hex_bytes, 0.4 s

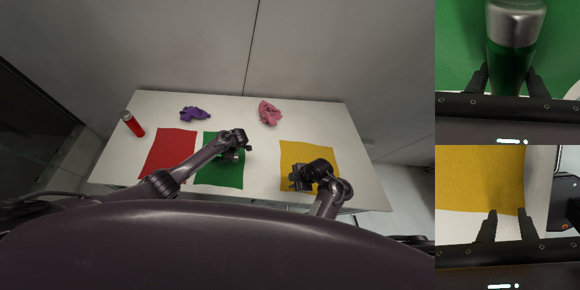R 346 697 200, 1 100 9, -8 9 -99, 32. L 19 729 347, -34 94 4, -11 0 -99, 55. Base. Head 5 60. Camera 1640, 0 87 50, 100 0 0

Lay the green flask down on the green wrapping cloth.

800800800800800800B5780A7F78368008008008FE800800800800800
